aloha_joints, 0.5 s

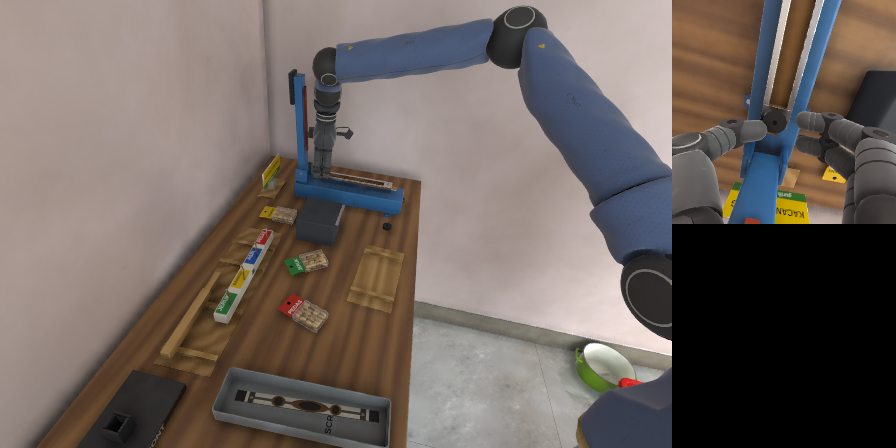R joints -8 117 -21 76 -67 32 3, 503 -991 92, 1 -1 -100, 23 97 -1, 32, tips 0 -31 160, 15 22 159, -15 25 160. Torso joints 514. Base. Camera 683 -2 679, -19 -76 -62, -98 18 7
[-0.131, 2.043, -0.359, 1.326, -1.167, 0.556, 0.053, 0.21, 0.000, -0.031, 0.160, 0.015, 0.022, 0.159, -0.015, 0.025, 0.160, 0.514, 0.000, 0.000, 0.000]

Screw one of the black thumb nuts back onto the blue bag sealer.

[-0.123, 2.057, -0.423, 1.316, -1.134, 0.591, -0.142, 0.17, 0.000, -0.024, 0.158, 0.015, 0.024, 0.160, -0.015, 0.024, 0.160, 0.514, 0.000, 0.000, 0.000]
